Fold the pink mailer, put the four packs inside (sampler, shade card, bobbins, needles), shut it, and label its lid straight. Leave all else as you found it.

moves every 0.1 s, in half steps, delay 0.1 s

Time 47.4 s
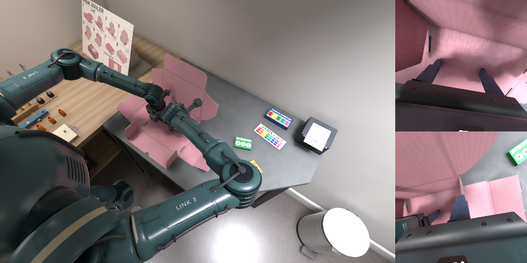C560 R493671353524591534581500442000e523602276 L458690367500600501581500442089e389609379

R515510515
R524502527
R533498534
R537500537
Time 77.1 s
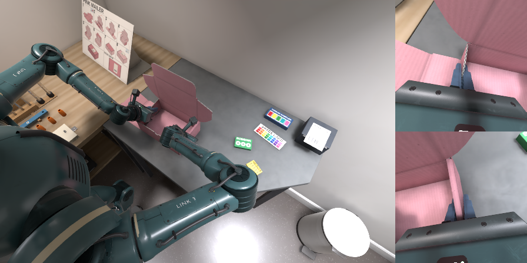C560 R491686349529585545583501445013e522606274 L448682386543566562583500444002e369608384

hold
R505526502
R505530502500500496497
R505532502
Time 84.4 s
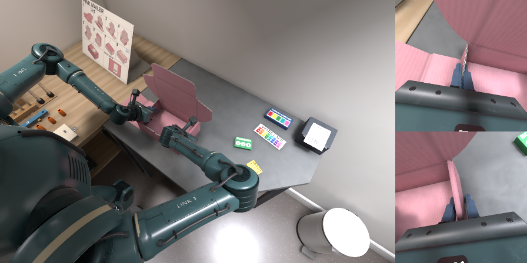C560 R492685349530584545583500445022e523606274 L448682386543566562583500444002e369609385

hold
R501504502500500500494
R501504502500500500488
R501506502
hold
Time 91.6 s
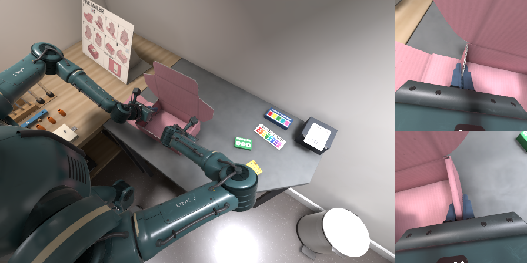C560 R492686349529585544584500445009e522606275 L448682385540569561584500445002e370608385

hold
R501536502 L504504500508502494510
L504506498508502494507
hold
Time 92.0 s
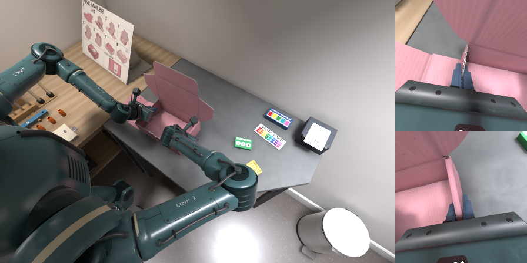C560 R492686349529585544584500445010e522606275 L449682385541568561583500445008e370608384

L499512498
L498516501
R501538502 L499518503504500498500
L502518504506498498500
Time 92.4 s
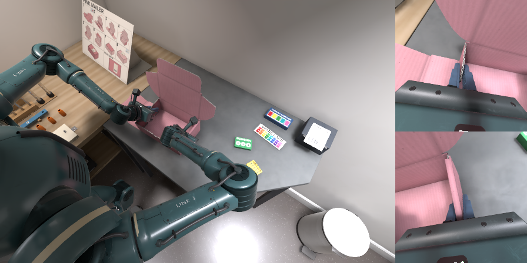C560 R492686349529585544583500445010e522606275 L449681385542566562583500445008e370609384

L502520504
L502522504
L500522504504500498500
hold
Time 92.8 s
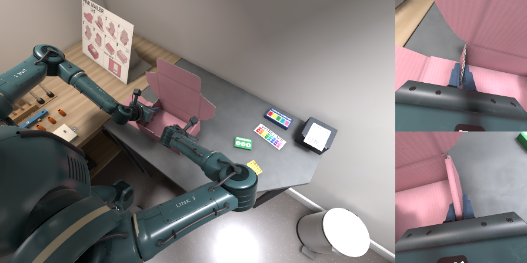C560 R492686349528585544584500445010e522606275 L450682387541566563584500445008e370610384

hold
hold
hold
hold
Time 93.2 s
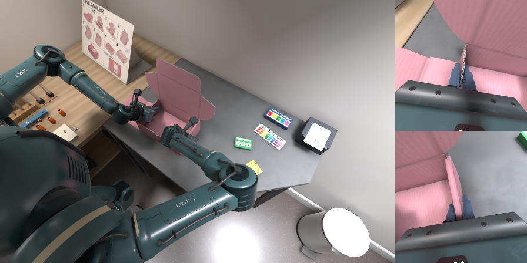C560 R492686349528585544584500445010e522606275 L450682387541565563584500445008e370610384

hold
hold
hold
L497506497504502498516e502500499
L495492493e501490502
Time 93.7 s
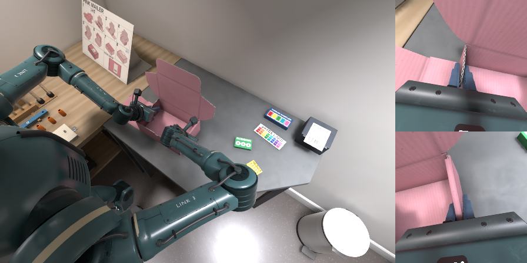C560 R492686349528585544584500445010e522606275 L450682387541565563584500445008e370610384

L485460478e489482505
L470432465501500497509e475470508
L461434475489500500500
L455456495474500504507
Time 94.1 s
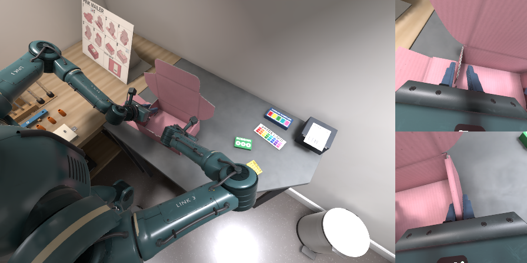C560 R491686349527586544584501446010e522606275 L446674382542565563583500445028e368605385

L447474513460502508500
L443486524451504507507
L442490528447504507500e397450486
L443494530445504508503
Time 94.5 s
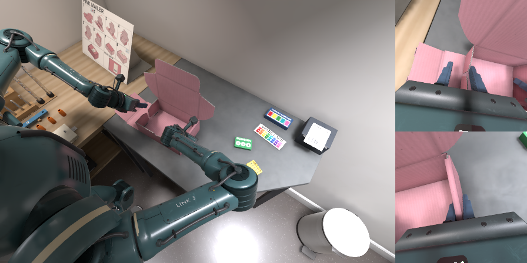C560 R491686349527586544584501446010e522606275 L435667383540581544583489445042e349595386

L443500530448506504500
L443508530447508498500
L444518532449512491500
L447526533450514484500
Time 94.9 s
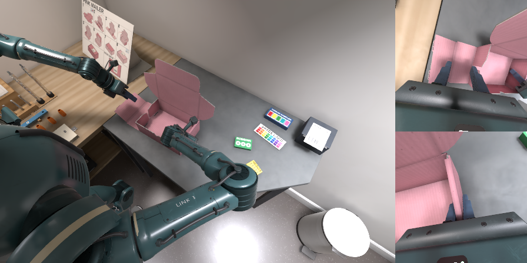C560 R491686349527586544584501446010e522606275 L421667389540591504580467450045e328590379

L449532530454516482500
L460536523458514483500
L488540507474510489500
L516544491490504496481
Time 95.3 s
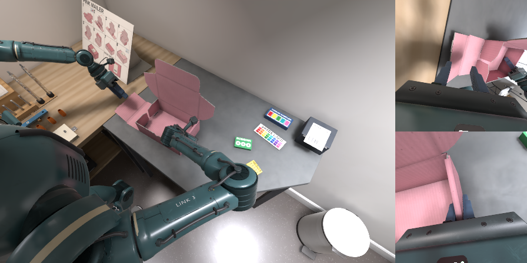C560 R491686349527586544584501446010e522606275 L410673395550582472570443458045e325597378

L535532481
L537518480500500500460
L537510478
L535516479
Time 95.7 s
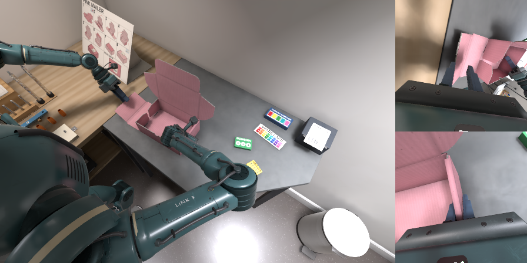C560 R491686349528586544584501446010e522606275 L413677393550582472570443458019e327598379

hold
hold
hold
hold
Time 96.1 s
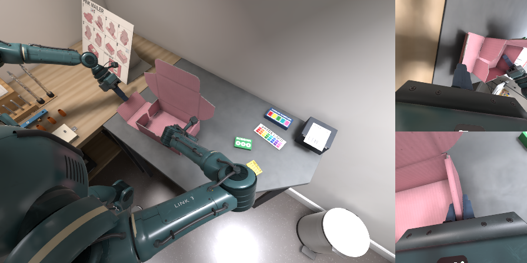C560 R491686349528586544584501446010e522606275 L414675393550581470569442457000e328597379

hold
L507500497498500501523
L492466508498500501540e479480491
L477436518500498500540e469468487
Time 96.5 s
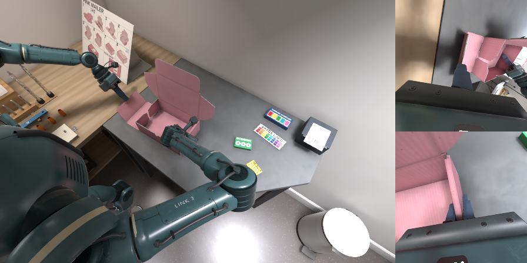C560 R491686349527586544584501446010e522606275 L414673392550581469569441457007e327596379

L468424522500498500535e462470481
L478450516
L491480510
hold
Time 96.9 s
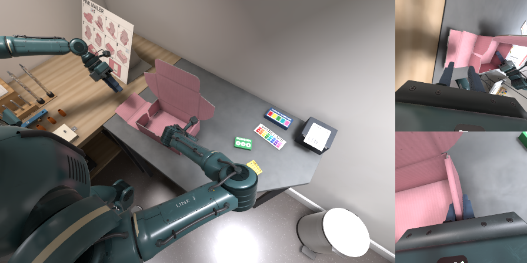C560 R491686349527586544584501446010e522606275 L409661395550581470569441458043e321592376

L502502504
hold
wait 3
L504506505
L505506507
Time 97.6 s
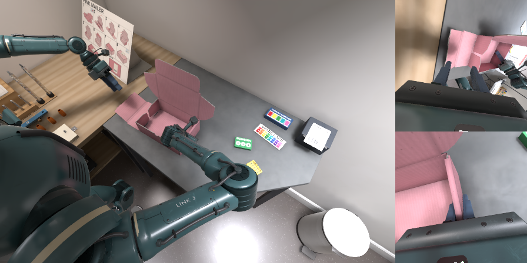C560 R491686349527586544584501446010e522606275 L409660396550581470569441458046e321592376

hold
L502504504
hold
L501506502
L501530502
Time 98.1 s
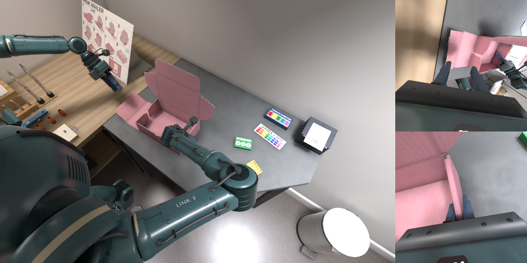C560 R491686349527586544584501446010e522606275 L409661396550581470569441458046e322592376

L500560504
L503570503
L508564499
L517552493
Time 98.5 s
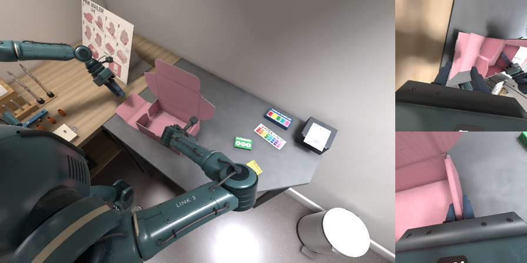C560 R491686349527586544584501446010e522606275 L409673396550581469569441458046e325597378

L522544491500498500480
L529532486
L533520484500500500500
L526510489
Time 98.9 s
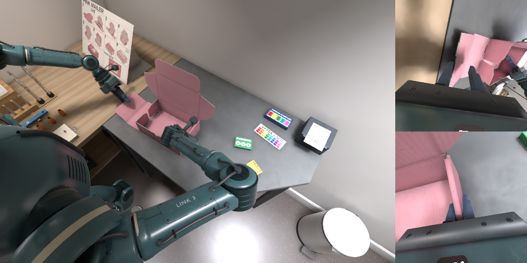C560 R491686349527586544584501446010e522606275 L415680392550581470569441458028e329599379

L514504497
hold
L501502502500500500474
hold
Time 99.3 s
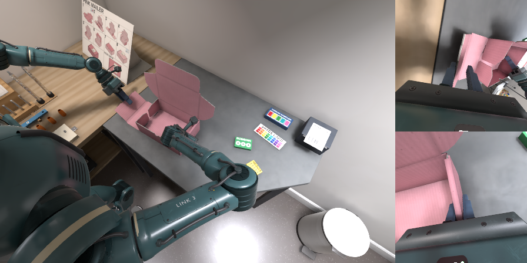C560 R491686349527586544584501446010e522606275 L416680392550581470569441458025e330600380

hold
hold
hold
hold
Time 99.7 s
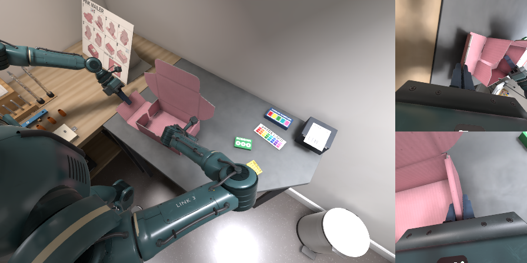C560 R491686349527586544584501446010e522606275 L417680391551580470568441458002e330600380

hold
hold
L502484504509498516500e512468508
L511464500517498530500e526444515
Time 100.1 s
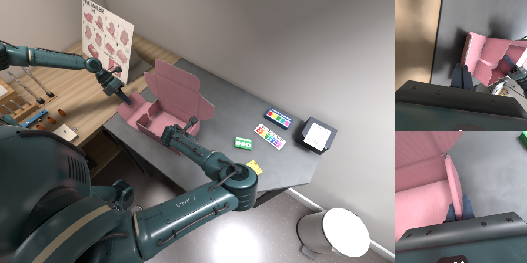C560 R491686349527586544584501446010e522606275 L417679391549582471570443457002e330598380

L518452497520500537500e539438516
L521454493519500535500e550448516
L526456489518498534500
L531458487518498534500
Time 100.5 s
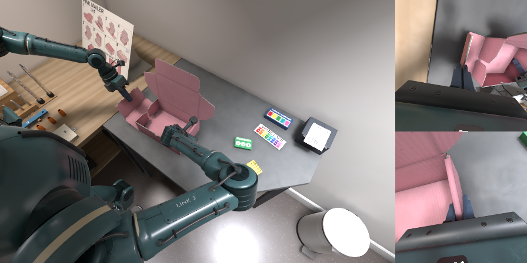C560 R491686349527586544584501446010e522606275 L421670389530594483580466451002e337589383

L534462484518498534500
L540466481518498534500
L543472478518498534500
L547476476518498534500
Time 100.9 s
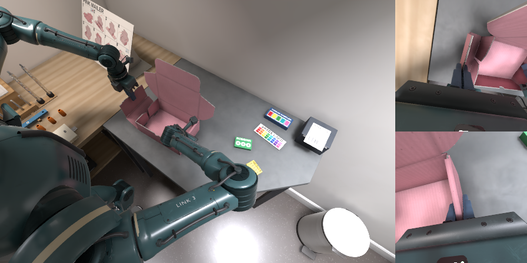C560 R491686349527586544584501446010e522606275 L429661384503600500585498448002e359576385

L548480476517498532500
L550484475517498532500
L552492474517498532500e623486467
L550498475515498531516e614496462
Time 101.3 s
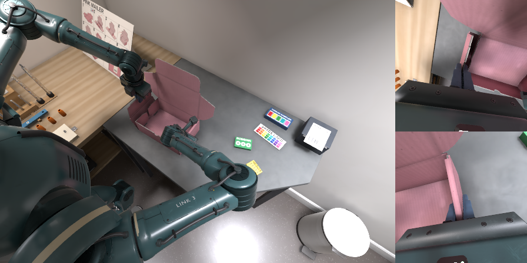C560 R491686349527586544584501446010e522606275 L439658378479597514582525449002e384571380

L531500487e562500477
L506498500497498497518
L479474517486498476500
L460454529476500462492
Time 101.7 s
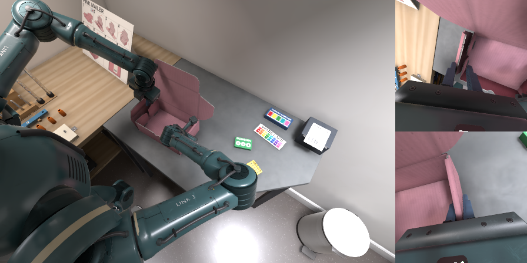C560 R491686349528586544584501446010e522606275 L442656376475596516582529451026e391571378

L440464542474500459500
L427488548477500464484
L420506552478500468500e343532502
L419514555480500467500e352540488
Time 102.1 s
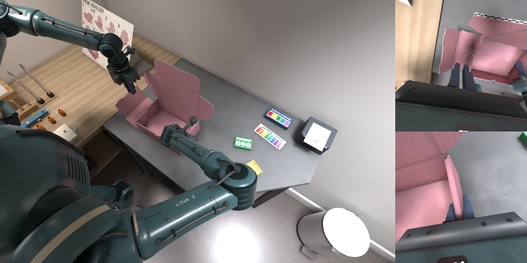C560 R491686349528586544584501446010e522606275 L426650386507600497585493448008e351573384

L426534550479500465500e371554480
L437554541477500466500
L458574530477500466500
L480586519479500465505
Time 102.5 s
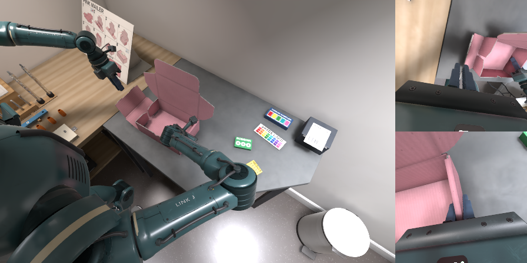C560 R491686349528586544584501446010e522606275 L412660394532593481580463452008e329586379

L506592500481502471500
L531584485486500476506
L547550476497498486500e527520513
L551514477507496495511
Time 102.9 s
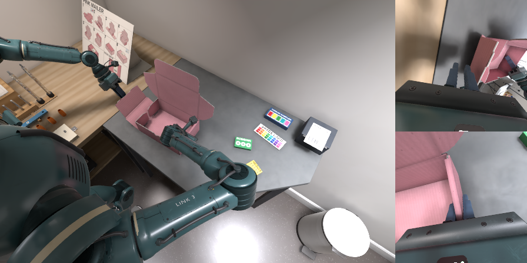C560 R491686349528586544584501446010e522606275 L416676391548583473572445457015e330595380

L550482479515492500500
L541468483520488502516
L538466487524488501500
L539472488526488500518e515478505
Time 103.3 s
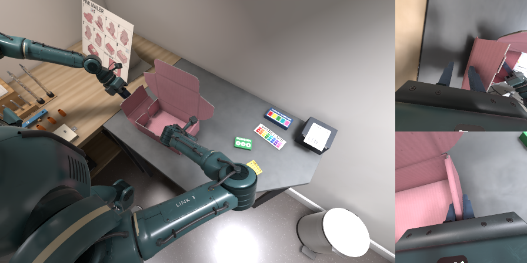C560 R491686349528586544584501446010e522606275 L424671388549586486574450455039e333591381

L542480487528488499500e520496507
L542486487530486499515e525504509
L544492486529486497500e531510511
L549496486526488496500
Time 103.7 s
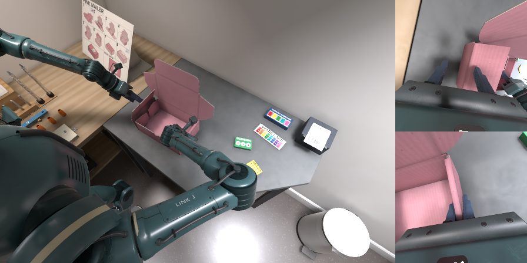C560 R491686349528586544584501446010e522606275 L432667384550586509578460452063e337588383

L549508486526490494500
L546516485525490492500
L542520487521492498500
L536518487518496506496
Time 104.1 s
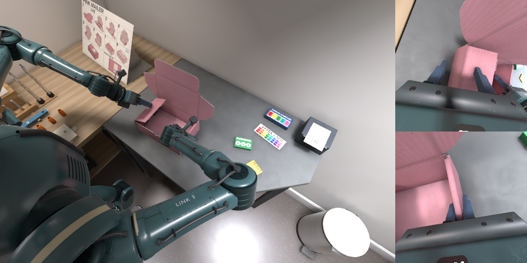C560 R491686349528586544584501446010e522606275 L441668381552581528580465451063e346594385

L525520492516498513500
L516518496513498516500
L508514499506500515500
hold
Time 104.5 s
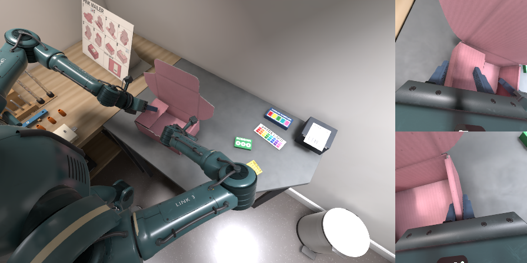C560 R491686349528586544584501446010e522606275 L446671378545581538583478450059e358597386

hold
hold
hold
hold
L503506503506500508500e526490500
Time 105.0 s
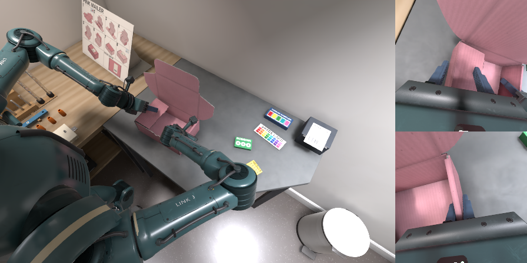C560 R491686349528586544584501446010e522606275 L446671378543582538584479449059e360596387

L506510500509500518500
L508516499510500520500
L507520501509500518497
L503526503509500516500
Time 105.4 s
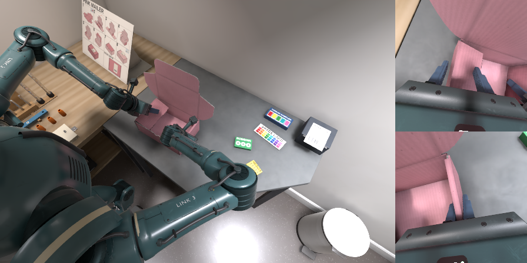C560 R491686349528586544584501446010e522607275 L447673378535583543585491448059e367595386

L503530503508500514500
L501534502
L502538504502500504489
L496536506
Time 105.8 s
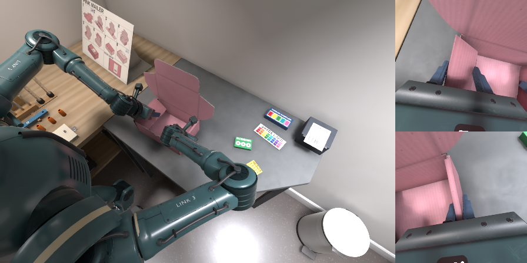C560 R491686349528586544584501446010e522607275 L447680378528584547585500448048e374599385

L495528509500500500490
L490520508500500500490
L489516511500500500483
L488514512e494496500
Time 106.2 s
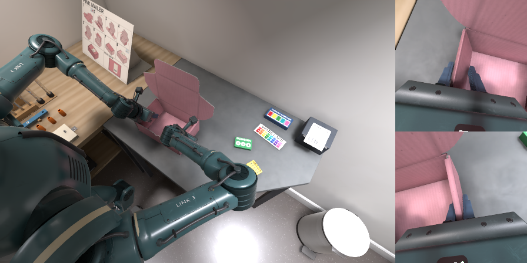C560 R491686349528586544584501446010e522607275 L445683379529583547585500448029e373601385

L488512512498498501484e492494501
L488510512e489502500
L491510510501500502492e492502501
Le500500500
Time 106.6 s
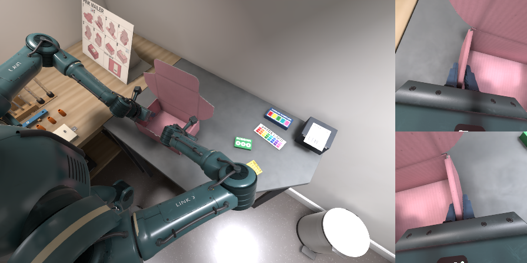C560 R491686349528586544584501446010e522606275 L444684380529584546585499448012e371600386

L498510505
L498510505
L498512505
L496520506
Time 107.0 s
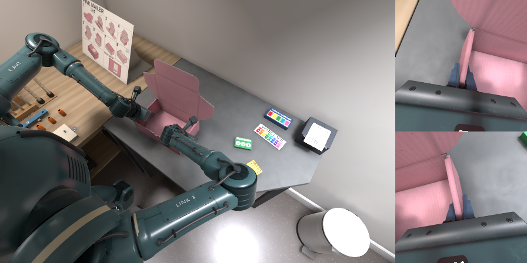C560 R491686349528586544584501446010e522606275 L443684380529584547585500447010e371600386

L496528506
L498536505
L498542505
L498542505
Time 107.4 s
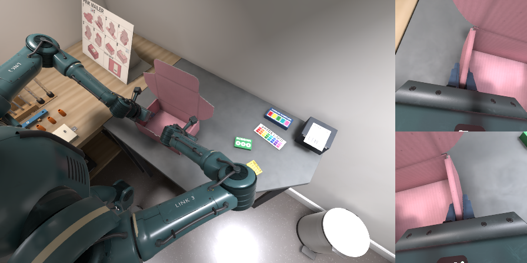C560 R491686349528586544584501446010e522606275 L443685380528584546585500448010e371601385

L498538505502500499495
L499534507502500499495
L499534507504500498495
hold
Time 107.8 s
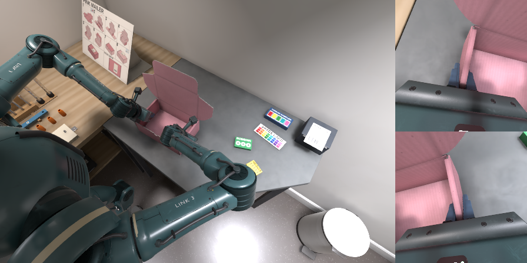C560 R491686349528586544584501446010e522606275 L443686380528585545585500448009e371601385

L499534507504498498500
hold
hold
R508536499507502495510 L499532507504498498511
R508532499507502495516 L499530507504498498517
